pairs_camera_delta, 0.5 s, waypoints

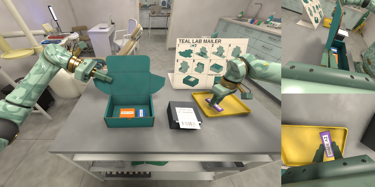R 377 51 531, 0 73 68, -93 25 -28, 27. L -137 -66 458, 88 35 32, 2 64 -77, 3. Base. Head 0 43. Camera 1293, 0 -73 -68

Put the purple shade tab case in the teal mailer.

R: position x=-113 y=-37 z=-61 rotation rx=-0.2 ry=-23.4 rz=-21.8 grip=-6 | L: position x=+0 y=+1 z=+0 grip=+1 | base forward=+0 left=+0 turn_left=+0.0
